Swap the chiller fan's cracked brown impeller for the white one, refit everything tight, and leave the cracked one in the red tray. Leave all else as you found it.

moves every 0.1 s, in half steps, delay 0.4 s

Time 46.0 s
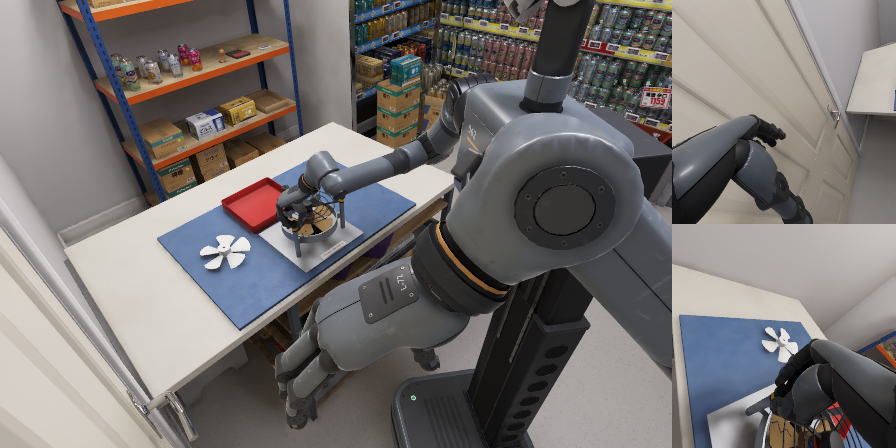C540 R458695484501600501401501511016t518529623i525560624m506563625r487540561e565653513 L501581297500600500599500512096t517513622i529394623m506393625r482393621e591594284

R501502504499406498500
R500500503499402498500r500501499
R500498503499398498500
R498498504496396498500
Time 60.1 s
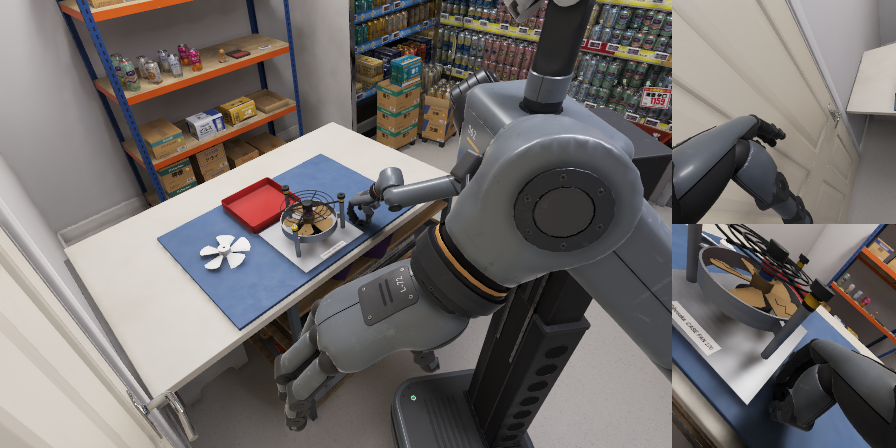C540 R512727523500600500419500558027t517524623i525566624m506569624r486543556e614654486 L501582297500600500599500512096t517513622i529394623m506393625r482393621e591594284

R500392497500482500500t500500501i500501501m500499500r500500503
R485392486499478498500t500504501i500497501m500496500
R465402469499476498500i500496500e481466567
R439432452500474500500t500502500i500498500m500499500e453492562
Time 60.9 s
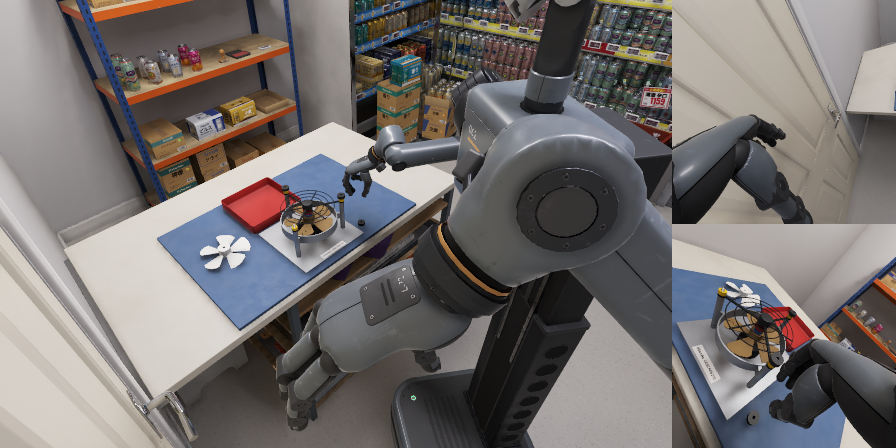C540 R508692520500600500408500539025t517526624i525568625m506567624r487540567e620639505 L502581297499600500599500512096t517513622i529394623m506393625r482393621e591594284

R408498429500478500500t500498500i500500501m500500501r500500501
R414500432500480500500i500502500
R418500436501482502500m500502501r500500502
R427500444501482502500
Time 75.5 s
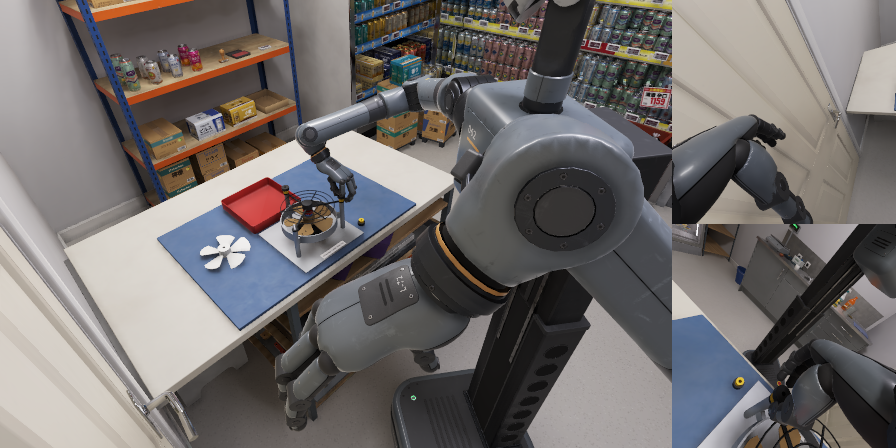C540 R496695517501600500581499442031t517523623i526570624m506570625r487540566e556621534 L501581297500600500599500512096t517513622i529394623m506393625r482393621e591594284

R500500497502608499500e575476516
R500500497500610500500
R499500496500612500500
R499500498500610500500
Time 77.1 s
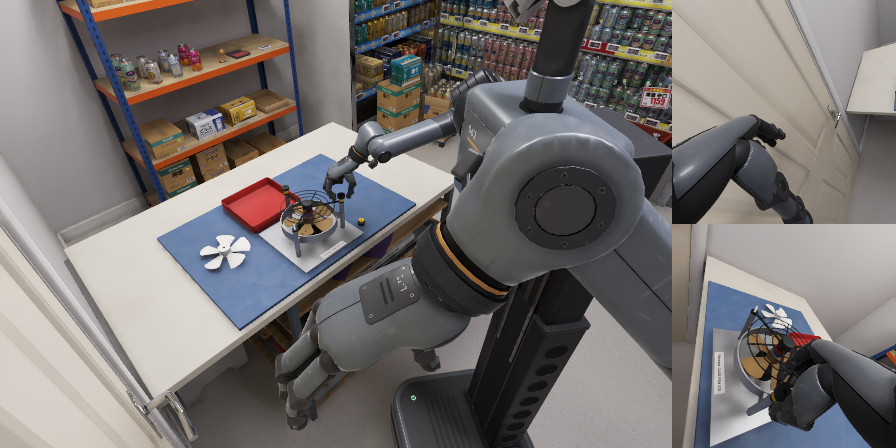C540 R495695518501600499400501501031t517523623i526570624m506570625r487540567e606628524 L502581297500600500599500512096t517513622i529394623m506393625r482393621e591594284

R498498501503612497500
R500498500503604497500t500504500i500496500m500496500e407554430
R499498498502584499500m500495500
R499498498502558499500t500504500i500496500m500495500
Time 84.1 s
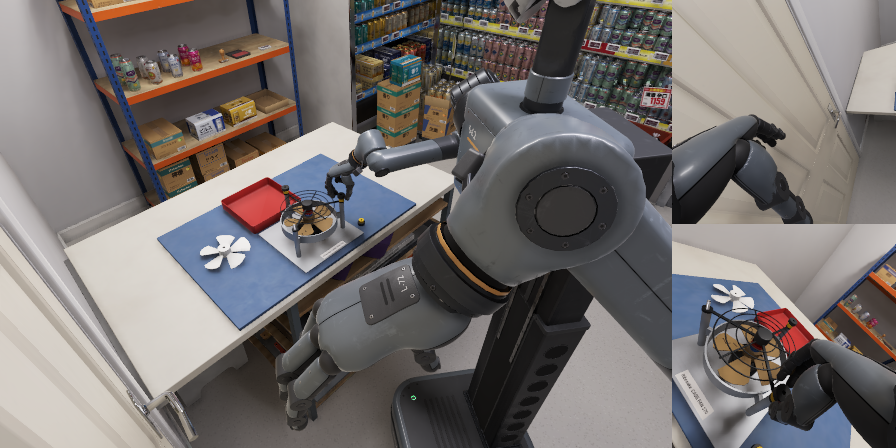C540 R495695519500600499418500558031t517523623i526570625m506571624r487540566e605647510 L502581297500600500599500512096t517513622i529394623m506393625r482393621e591594284

R500500497500556497500t500499500i499494500m500496500e443522465
R500498497500526497500i499494500m500496500
Ri499494500m500496500
R503500500i499494500m500501500
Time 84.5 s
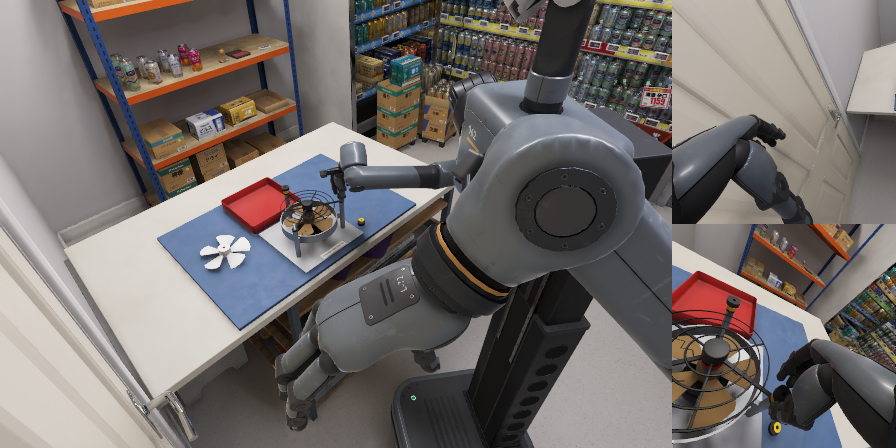C540 R495695519499600500485500599029t517524623i526569625m506570624r487540566e588663493 L501581297500600500599500512096t517513622i529394623m506393625r482393621e591594284

R502500499500488500500i499494500m500501500
R500500497500466500500t500503500i500498499m500499500
R500502497500438500500t500509499i500496498m500495499r500500498
R500500497500410500500t501515497i499493497m500492498r500500497e584452565
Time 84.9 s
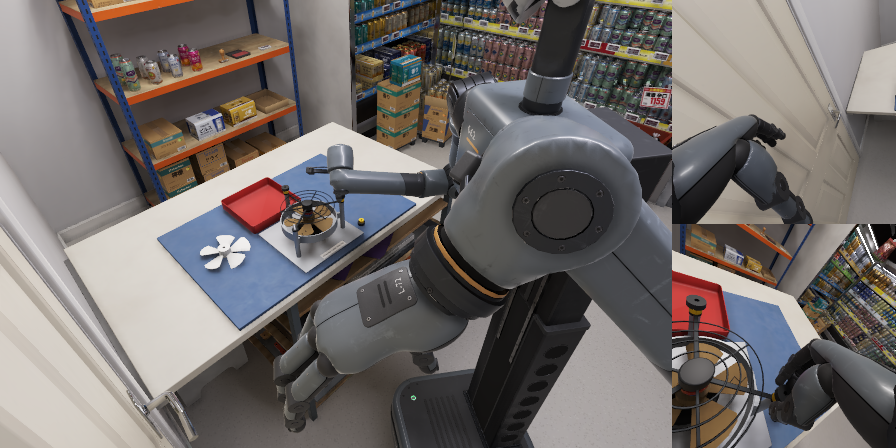C540 R495695518500600500510500599023t517523623i525561625m506565625r487540566e580666489 L501582297500600500599500512096t517513622i529394623m506393625r482393621e591594284

R502500496500394500500t501517496i499491497m500492497
R503500497498388501500t501515495r500500497
R503498497498388501500t501517495i499489496m500491497r500500497e567406585
R502500499498388501500r500500497
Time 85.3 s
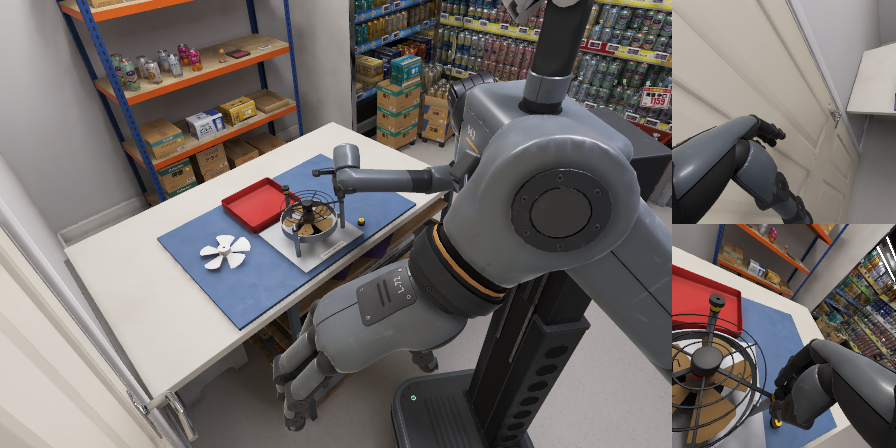C540 R495695518500600500486500599019t517526623i525559625m506564624r487540566e587663493 L501582297500600500599500512096t517513622i529394623m506393625r482393621e591594284

R502500499498390501500r500500497
R503500500497398503500m500492497
R503500500497406500500r500501497
R504502502497418500500
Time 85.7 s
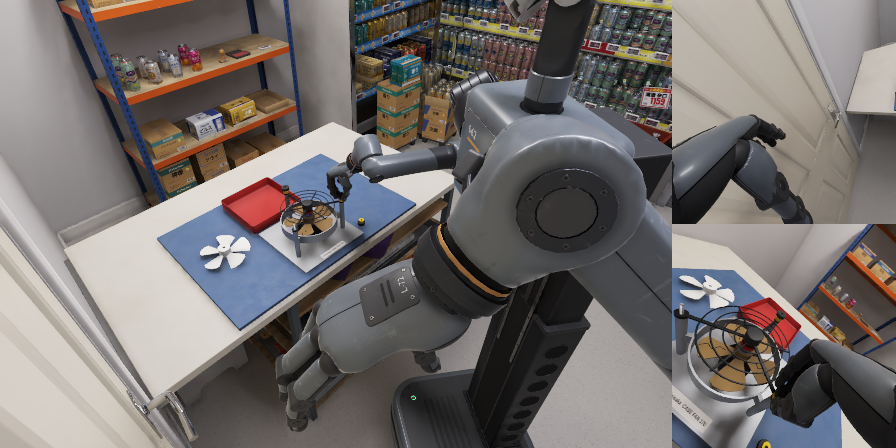C540 R495695518501600500419501559015t518529623i525558625m506562624r487540562e604647509 L502582297500600500599500512096t517513622i529394623m506393625r482393621e591594284

R503502503498428501500e429392549
R501500504500432500500t500517495r500501499e442446524
R501500504500424500500e458512507
R500500503498416501500
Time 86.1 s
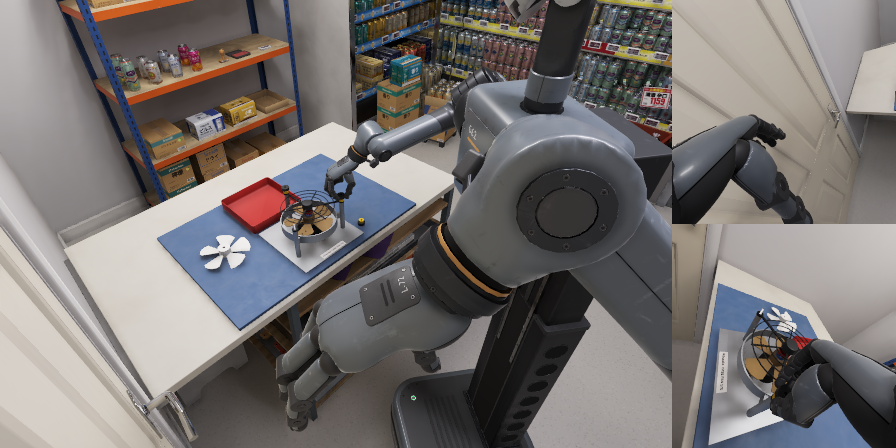C540 R495695518501600500401501485015t518528623i524558624m506562624r487540559e602619530 L502581297499600500599500512096t517513622i529394623m506393625r482393621e591594284

R500498503497408503500
R498498504498396501500
R497498503498390501500
R497498503500388500500
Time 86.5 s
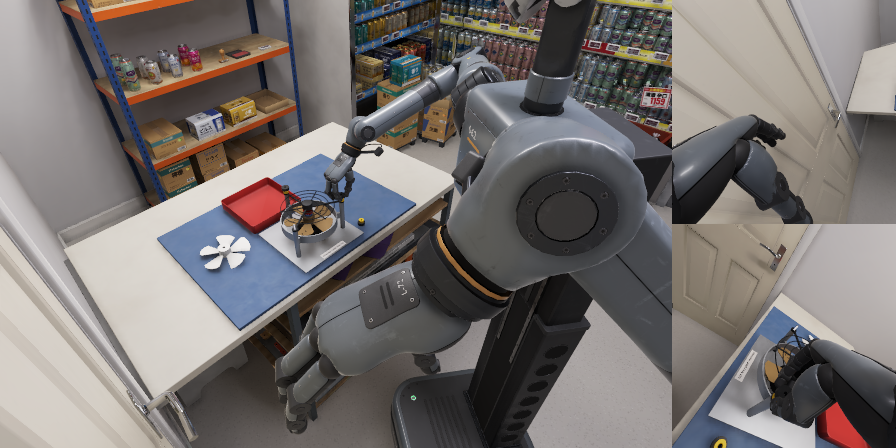C540 R495695517501600501423502436015t518528623i524558624m506561624r487542557e590607537 L501582296500600501599500512096t517513622i529394623m506393625r482393621e591594284

R494498502500390500500
R494498502499388498500e412510487
R496496501499396498500
R496498501500416500500
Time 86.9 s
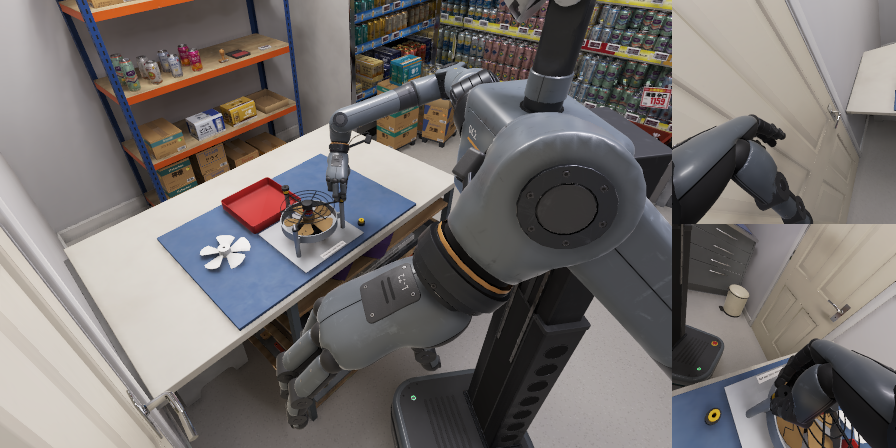C540 R496695518500600500486500401015t517528623i524558624m506561624r487542557e577615537 L502581297499600500599501512096t517513622i529394623m506393625r482393621e591594284

R496498498498440501500t500510497i500494498m500495498r500501500
R496496495498468501500t500502500i500499500m500499500r500501500
R496498495t500499500i500501500m500501500r500499500
R496498495500498500500t499499500i500501500m500502500r500499500
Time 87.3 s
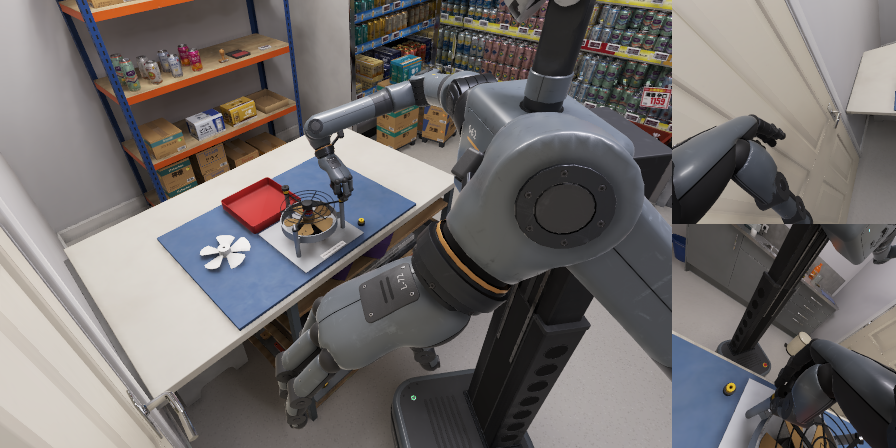C540 R496695518501600500562500421015t518528623i524558624m506561624r487542557e559618536 L501581297499600500599501512096t517513622i529394623m506393625r482393621e591594284

Rt499498500i500502500m500502500
R497498497t499498500i500502500m500503500
Rt499495500i501509499m500506500r500499503
Rt499494500i501511499m500506500r500499505
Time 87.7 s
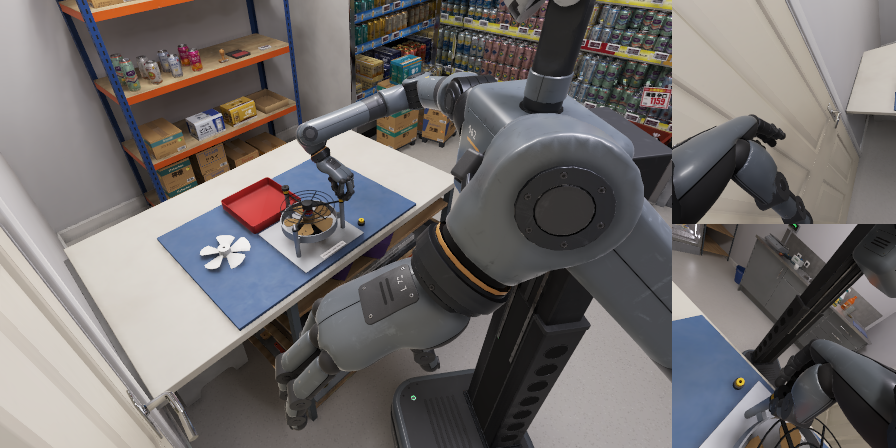C540 R496695518500600500581500441018t518527624i525559625m506562625r486542557e555619534 L501581297500600500599500512096t517513622i529394623m506393625r482393621e591594284

Rt499497500i501508500r500499505
Rt500501500i500503500r500499506
Rt500503500r500500505
Ri500499500
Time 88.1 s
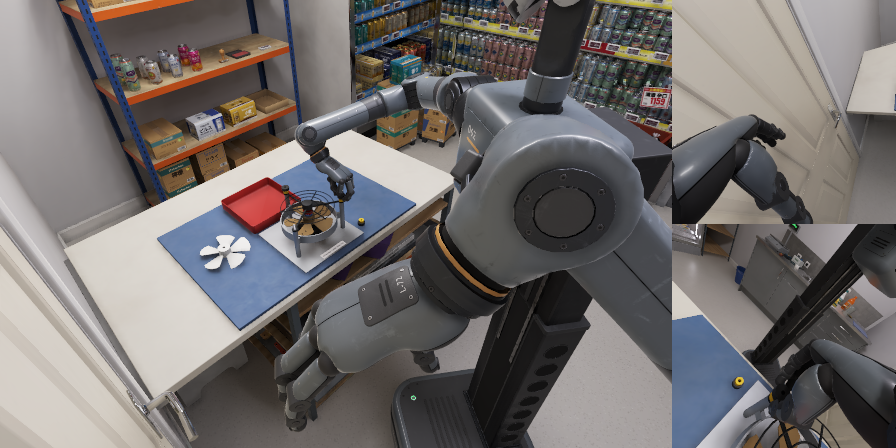C540 R495695517500600500581500441025t518524624i525563625m506566625r487541557e555619534 L501582297500600500599500512096t517513622i529394623m506393625r482393621e591594284

hold
Rr500500501
hold
R500500500500510500500e500492503
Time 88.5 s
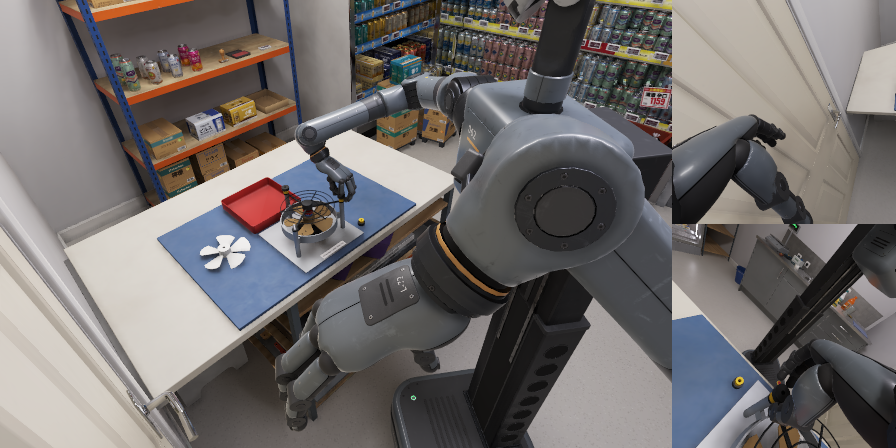C540 R495695517500600500581500441032t517522624i526571624m506570625r487540565e555619534 L501581297500600500599500512096t517513622i529394623m506393625r482393621e591594284

R500500500500532500500
R502500499500560500500
R502500499500586500500
R502500499500604500500
R500500497502610499500
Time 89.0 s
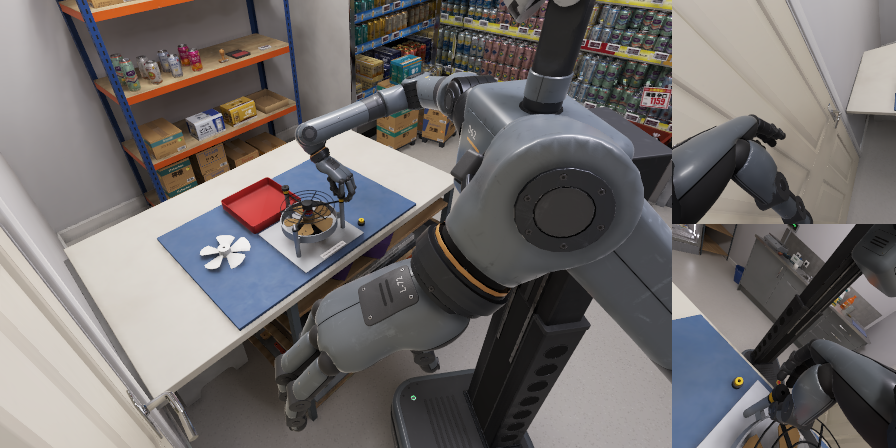C540 R495695517500600500579500439031t517523624i526570625m506570625r487540567e555618534 L501582297500600500599500512096t517513622i529394623m506393625r482393621e591594284

R500500497502610499500
R500500497500610500500
R499502498500606500500
R500502500500596500500
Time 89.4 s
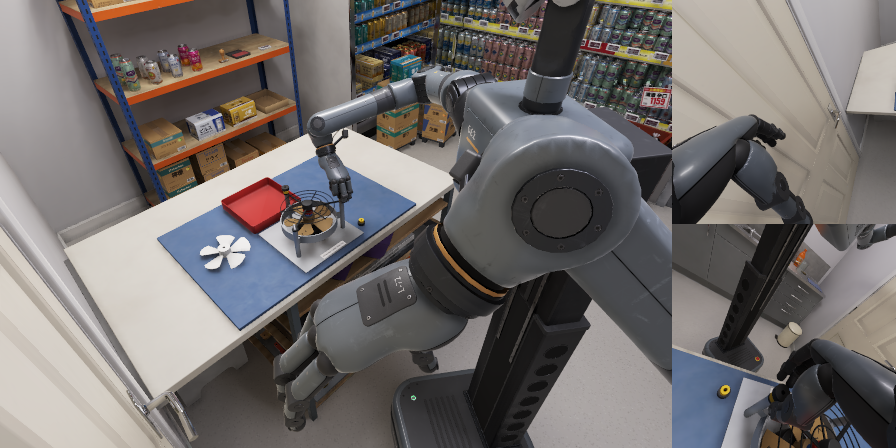C540 R495695517500600500532500405031t517523624i526570625m506570625r487540567e565615537 L501582297500600500599500512096t517513622i529394623m506393625r482393621e591594284

R500502500501586502500e540440503
R500502500503576500500e530452501
R500502497500568500500e540490494
R499500496498560501500e562556480
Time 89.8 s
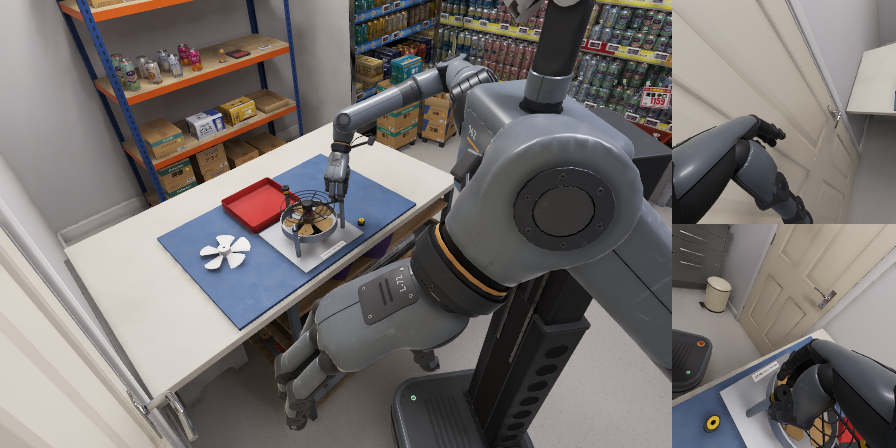C540 R495695518501600500452501412031t517523624i526570625m506570625r487540567e582608538 L501581297500600500599500512096t517513622i529394623m506393625r482393621e591594284

R499498496501558502500e581604461
R496498498501570502500
R496498498501584502500
R496500498503596500500
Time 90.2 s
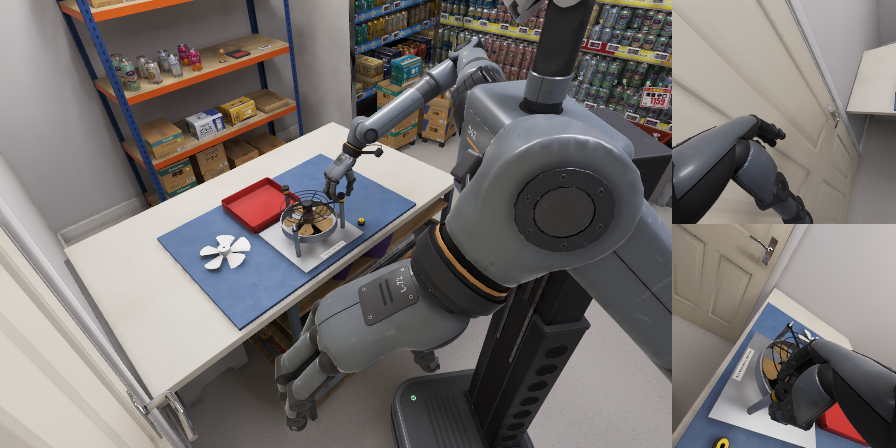C540 R495695518502600500412501453031t517523624i526570625m506570625r487540567e590601538 L501581297500600500599500512096t517513622i529394623m506393625r482393621e591594284

R494498500503602500500
R494498500503608500500
R497500503502610499500
R500502503502612499500
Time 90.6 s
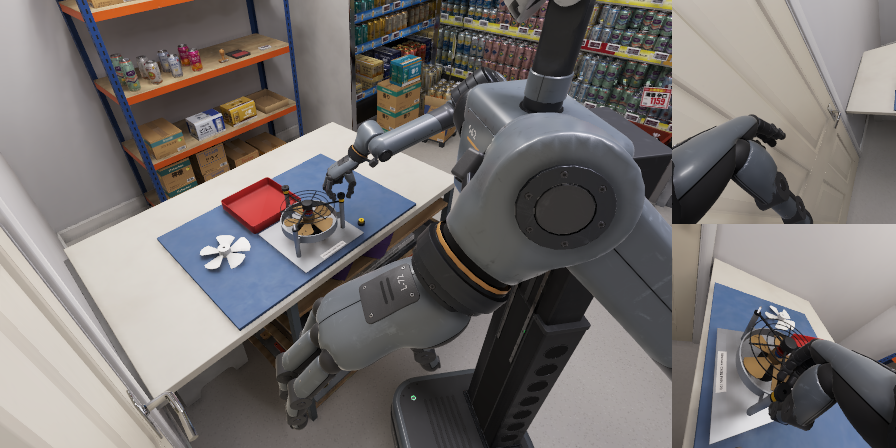C540 R495695518501600499400501505031t517523624i526570625m506570625r487540567e605626526 L502581297500600500599500512096t517513622i529394623m506393625r482393621e591594284

R500502503502610499500e410574425
R500500500500600497500t500505500i500496500m500495500
R499500498502580496500
R499500498502552496500t500505500i500495500m500495500
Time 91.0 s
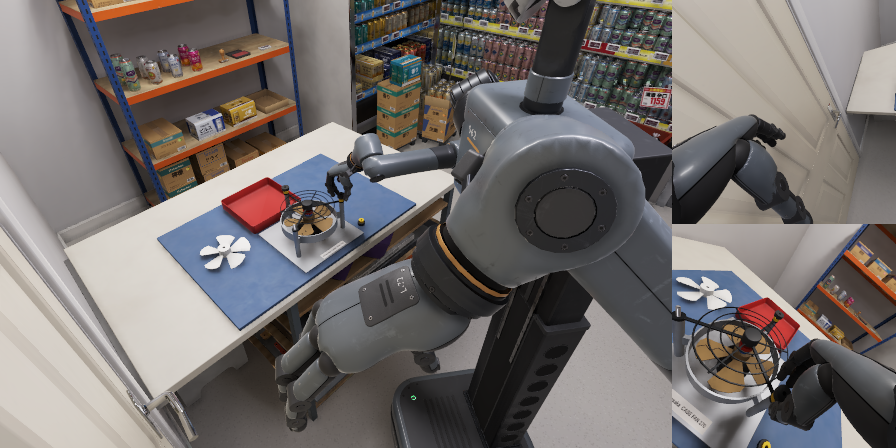C540 R495695519500600499434500575031t517523624i526570625m506570625r487540567e602652505 L501582296500600500599500512096t517513622i529394623m506393625r482393621e591594284

R500500500500522497500t500504500i500495500m500495500
Rt500499500i500495500m500499500
Ri500495500
R502502499500486500500i500495500
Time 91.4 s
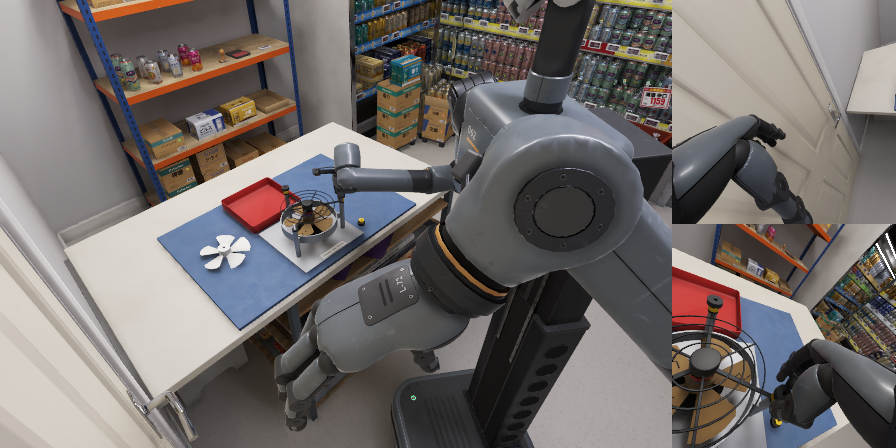C540 R495695518499600499494501600026t517525624i525568625m506568625r487540567e584665490 L501582297500600500599500512096t517513622i529394623m506393625r482393621e591594284

R499502498500462500500i500495500e540484531
R499500498500434500500t500504499i500499499m500498499
R502500499500408500500t500509498i500497498m500496498r500500498
R503500497498394501500t501514497i500495498m500493498r500500497e591432574
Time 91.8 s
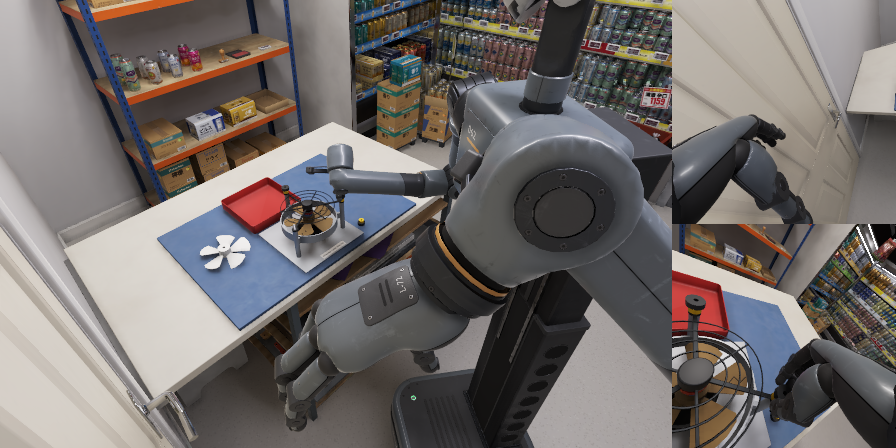C540 R495695518501600500511500599021t517526624i525562625m506565625r487540567e580666488 L501581297500600500599500512096t517513622i529394623m506393625r482393621e591594284

R503498497498388501500t501517495i499492497m500492497
R503500500498390501500t500517495r500500497e564404585
R503500500498388501500t500517495i499492498m500491497r500500497
R503500500498392501500m500491497r500500497
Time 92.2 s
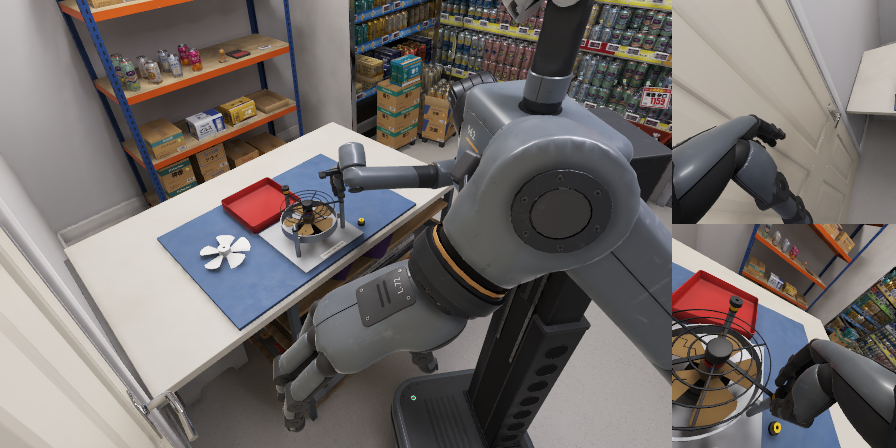C540 R495695518501600500466500594017t518528623i525560624m506564624r487540566e592660497 L501582297500600500599500512096t517513622i529394623m506393625r482393621e591594284

R501500502497398503500r500500497
R503502503496406501500
R501502504497420500500t499517495r500501497
R501502504500430500500e430402545
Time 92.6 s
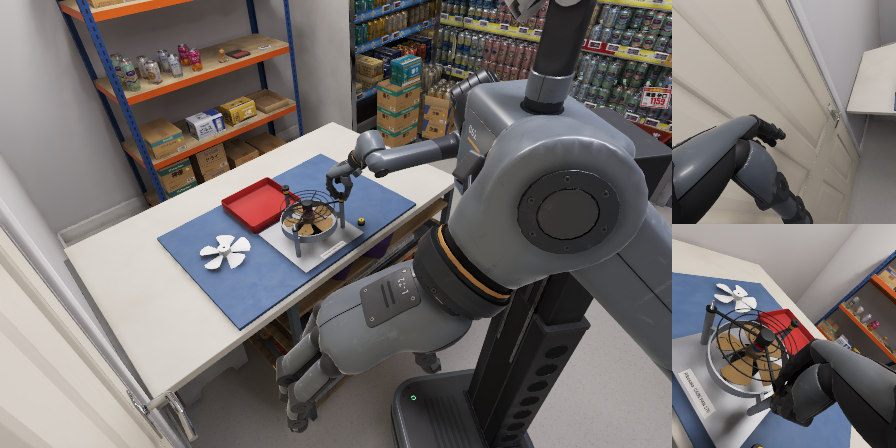C540 R495695518501600501407501538014t518530623i525558624m506563624r487540562e606640515 L502582296500600501599500512096t517513622i529394623m506393625r482393621e591594284

R500502506500432500500e446460521
R498500504498424501500r500501499e464522505
R497500503498416501500
R495500504497406503500
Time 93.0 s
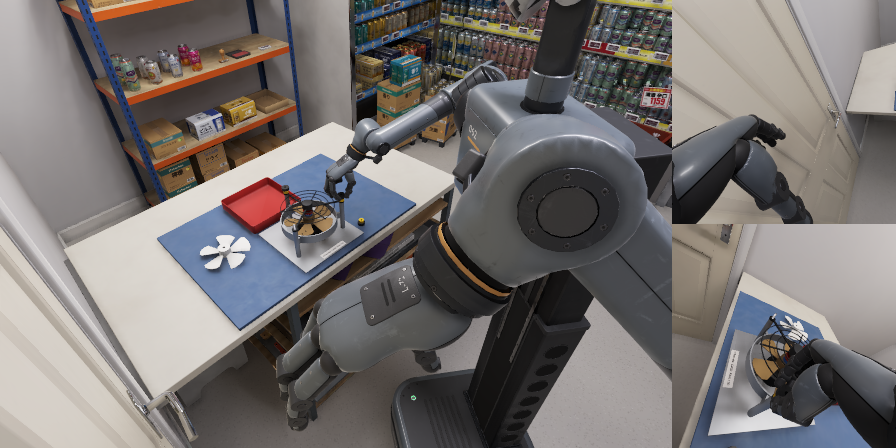C540 R495694517501600500405501469014t518530623i524558624m506563624r487541559e597610535 L502581297499600500599501512096t517513622i529394623m506393625r482393621e591594284

R495498504498396501500
R494498502498392501500
R494498502497388500500
R493498501498388501500e407514491
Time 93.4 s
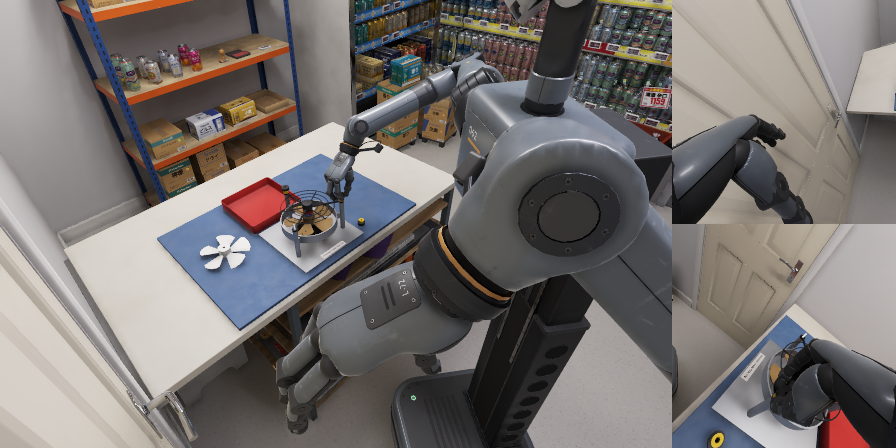C540 R496695517501600501435501424014t518530623i524557624m506563624r487542557e588610537 L502582296499600501599501512096t517513622i529394623m506393625r482393621e591594284

R494498500500388500500e410504488
R493498498500398500500
R493498495499416498500 L499502496
R495498494500444500500t499510498i500497499m500495498 L499502496
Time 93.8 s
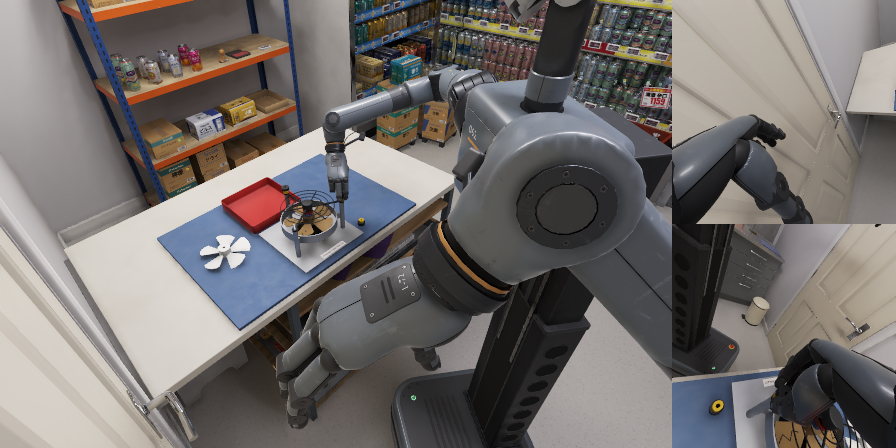C540 R496695518500600500509500400014t518530623i524557624m506563624r487542557e572616537 L502581297499600500599501512096t517513622i529394623m506393625r482393621e591594284

R496498493498472501500t500501500i500499500m500499500
R496498493t500499500i500501500m500501500
Rt499499500i500501500m500502500
R496498495500500500500t499499500i500502500m500502500
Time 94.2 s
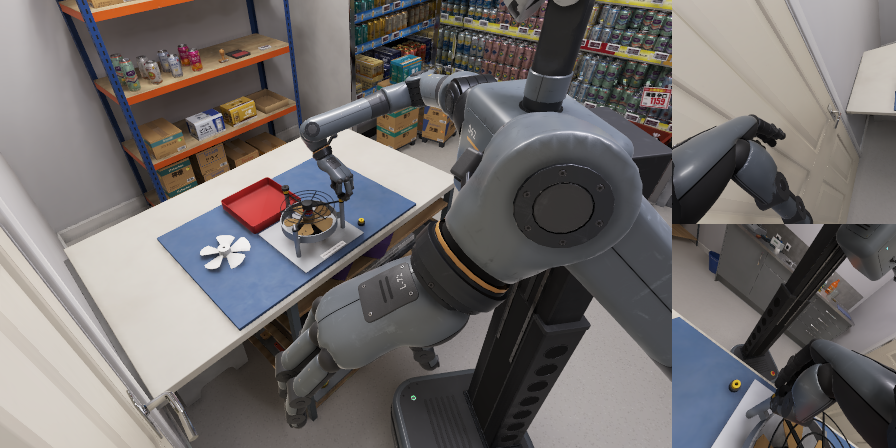C540 R496695518501600500573500432014t518530623i524557624m506563624r487542557e557618535 L501581297500600500599500512096t517513622i529394623m506393625r482393621e591594284

Rt499498500i500502500m500503500
Rt498494500i501510500m500506500r500499503
Rt498494499i501512499m500505500r500499505
R499500498r500499505
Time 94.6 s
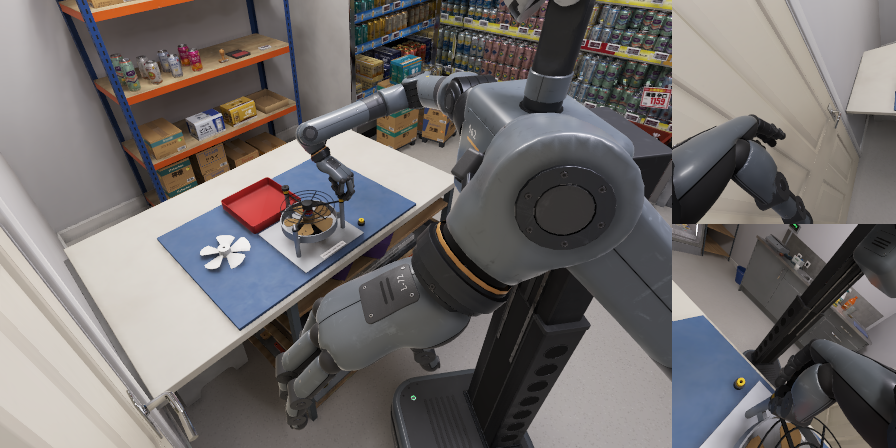C540 R496695518500600500581500441018t519527624i525559625m506564625r487542557e555618534 L502581297500600500599500512096t517513622i529394623m506393625r482393621e591594284

Rt499501500i500503500r500499506
R501500502t500502500i500499501r500499505 L500500503
hold
Rt500501500
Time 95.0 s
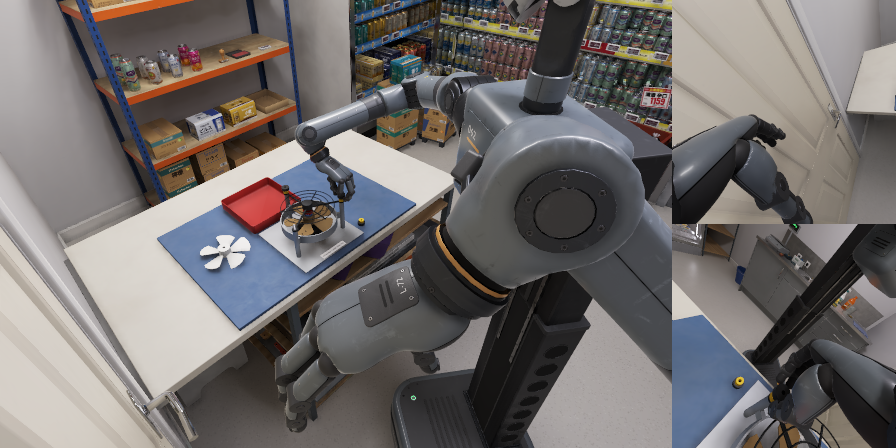C540 R495695517500600500581500442030t517522624i525568625m506569625r487541560e555619534 L501582296500600500599500512096t517513622i529394623m506393625r482393621e591594284

hold
R499500498 L502500499
R499500498500512500500
R500500497500536500500
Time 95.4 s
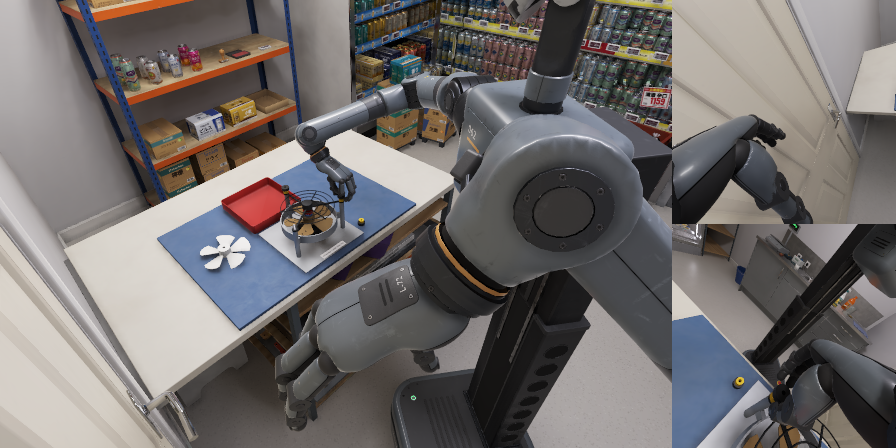C540 R495695518500600500581500441032t517523623i526571625m506570625r487540566e555619534 L501582297500600500599500512096t517513622i529394623m506393625r482393621e591594284

R502500499500562500500
R502500499500588500500e549478516
R502500499500604500500
R500500497500610500500
R500500497500610500500
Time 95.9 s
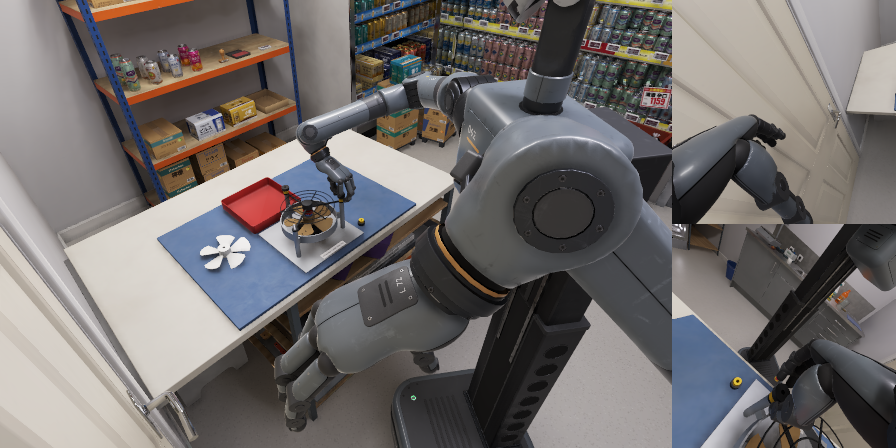C540 R495695517500600500573500432031t517523624i526571625m506570625r487540566e556618535 L501582297500600500599500512096t517513622i529394623m506393625r482393621e591594284

R500500497500610500500
R500500497500604500500
R500500500502594499500
R500502503502586499500
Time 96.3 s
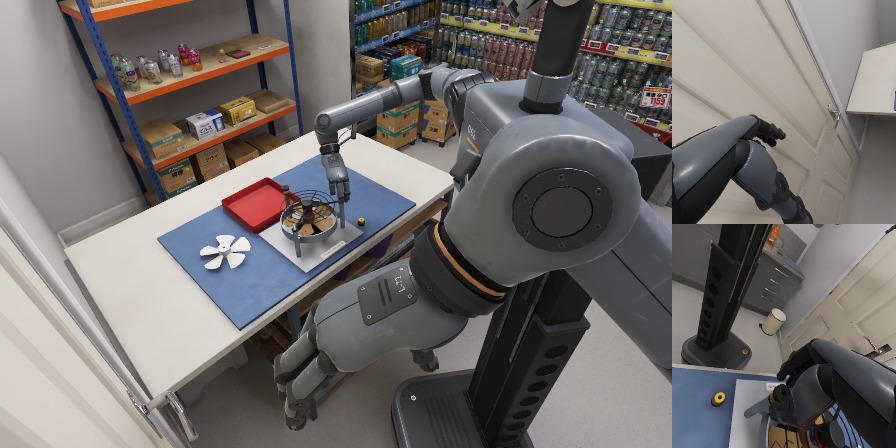C540 R495695517500600500509500400031t517523624i526571625m506570625r487540566e569613538 L501582297500600500599500512096t517513622i529394623m506393625r482393621e591594284

R500504500500576500500e527454500
R500502497501566502500e537492494
R498498494501558502500e567560479
R498498494500560503500e581612459
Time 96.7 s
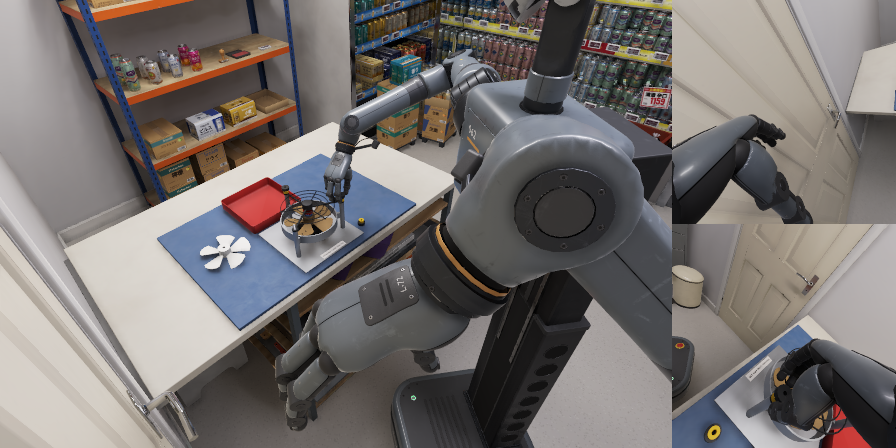C540 R495695518501600500437501423031t517523624i526571625m506570625r487540566e585605538 L502582297500600500599500512096t517513622i529394623m506393625r482393621e591594284

R496498498501572502500
R497498500501584502500
R496498498503596500500 L499500498
R494500500503606500500
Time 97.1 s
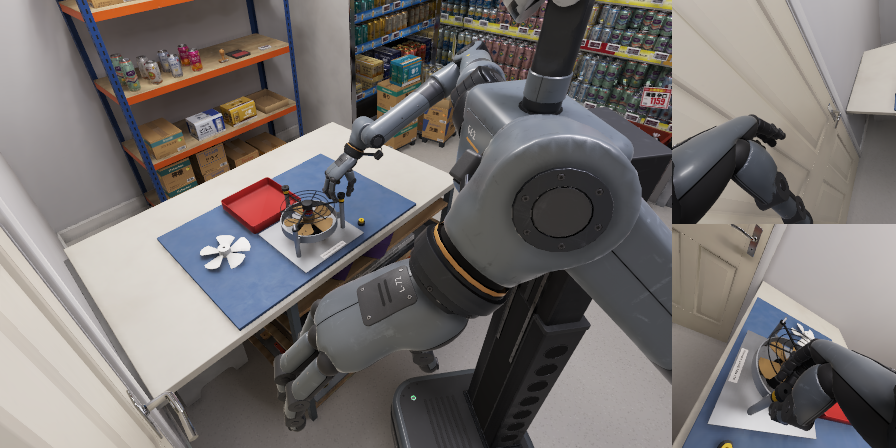C540 R495695518502600500407501464031t517523624i526570625m506570625r487540566e594605537 L501582297500600500599500512096t517513622i529394623m506393625r482393621e591594284

R494500500503610500500
R498500501502610499500
R500500503502610499500e424586423
R500500503502610499500i500498500m500499500
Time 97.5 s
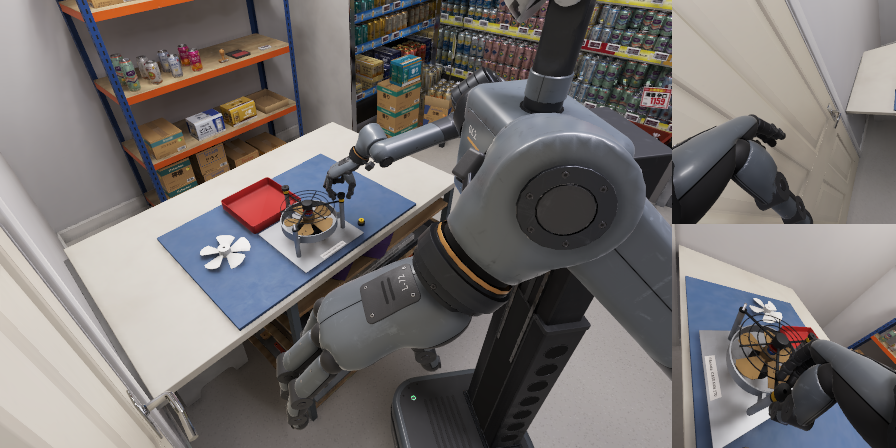C540 R495695518501600499403501524031t517523624i526570625m506570625r487540566e607634520 L502581297500600500599500512096t517513622i529394623m506393625r482393621e591594284

R498500501500598497500t500505500i499494500m500495500
R499500498500578497500i499494500
R500500500502548496500t500505500i499493500m500495500
R502500499502520496500t500504500i499493500m500495500
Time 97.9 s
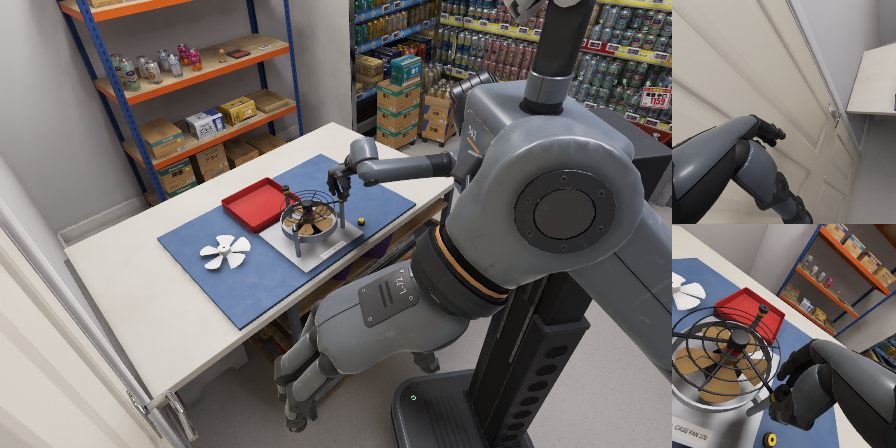C540 R495695518499600499452500588031t517523624i526570625m506570625r487540566e597657500 L501582296500600500599500512096t517513622i529394623m506393625r482393621e591594284

Rt500504500i499493500m500499500
Rt500499500i500497499m500498499
R500502500500482500500t500505498i500496498m500496498e519490518
R502502499500458500500t501511497i500494498m500494498r500500497
